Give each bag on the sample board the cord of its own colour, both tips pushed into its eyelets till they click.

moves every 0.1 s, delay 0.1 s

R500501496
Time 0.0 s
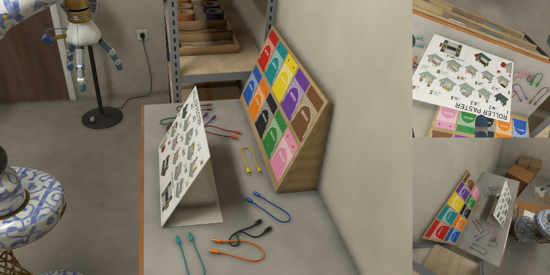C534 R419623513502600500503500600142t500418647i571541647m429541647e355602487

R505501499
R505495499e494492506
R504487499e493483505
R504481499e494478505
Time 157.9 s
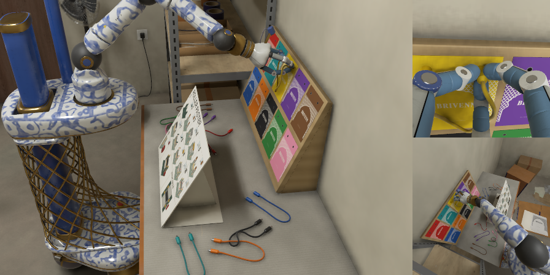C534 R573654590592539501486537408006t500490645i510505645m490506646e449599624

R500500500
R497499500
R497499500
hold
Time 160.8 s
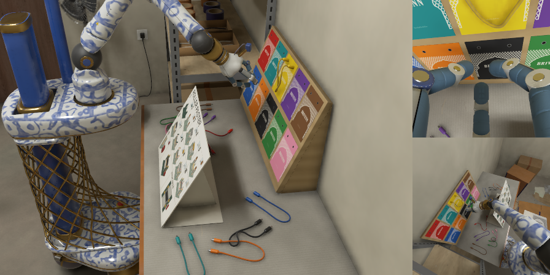C534 R540674596568570522475551418021t500481646i516509647m484510647e439589620

R476548508502496522500
R477548509501496521500
R477547509501496521500
R482546508499496521500
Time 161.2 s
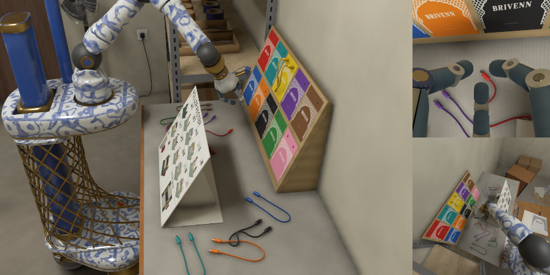C534 R528697600541587529464544418022t500481646i516509647m484510647e448598623

R488545508498496519500
R495536506498497512500
R500525503499499506500
R500513502e507512503
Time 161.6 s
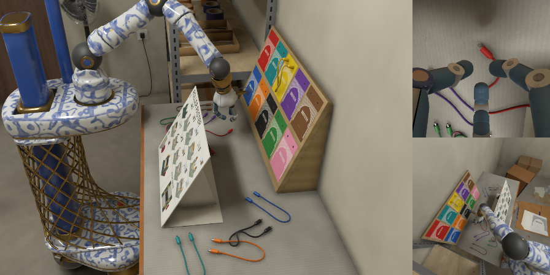C534 R522716604515595528458532415022t500481646i516509647m484510647e458611625

hold
hold
hold
hold
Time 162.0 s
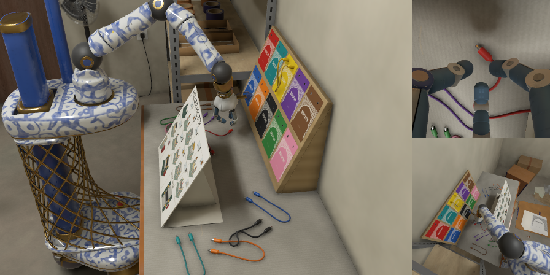C534 R522719604513595528458531415022t500481646i516509647m484510647e460614626

hold
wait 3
R502511503500505500500
R503523505500511500500
R503526506499512500500
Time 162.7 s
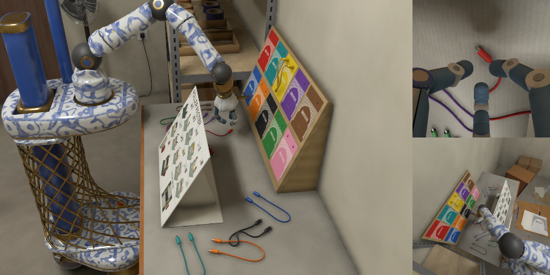C534 R522721605514595528455531416022t500481646i516509647m484510647e460615627

R502523506499510499500
R502518504500506499500
R501513501
hold
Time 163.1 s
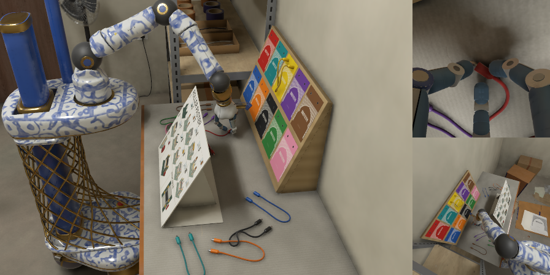C534 R524732607518595525444531423022t500481646i516509647m484510647e463620628

R500502501i501501500
hold
hold
Rm499501501
Ri501502501
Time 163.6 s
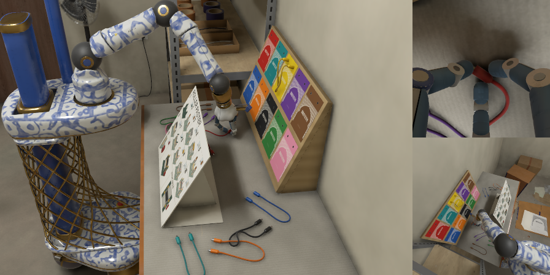C534 R524733607519595525443531424021t500481646i516509646m484509646e463620628

Rm498502501
hold
Rt500496500i490494499m510494499
Ri490494500m510494500
Ri492496500m508495500
Ri497501501m503501501
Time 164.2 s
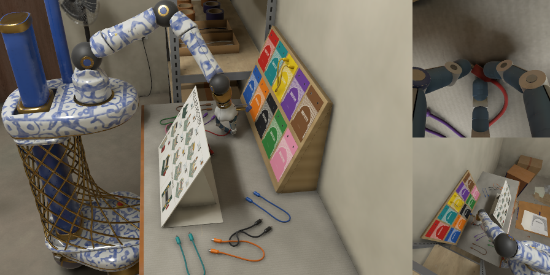C534 R524733607519595525443531424015t500478646i511505647m489504647e463620628

Ri498503501m502503501
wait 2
Ri499503500m501503500
Ri500503501m501503501
Rm500503501
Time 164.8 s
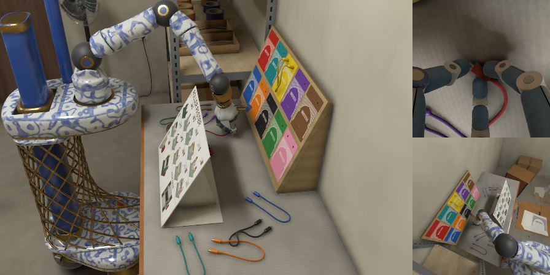C534 R524733607519595525443531424015t500477646i511505648m489505648e463620628

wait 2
R500501500
R500499500
R500496500
R500494500i498501500m503500500
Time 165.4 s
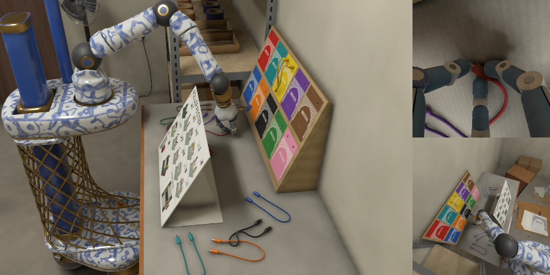C534 R524732607519595525443531424017t500477646i512506649m488506649e463620628

R500493500i495497499m506496499
R500493500i493495498m507495498
Ri492495498m508496498
R499498500
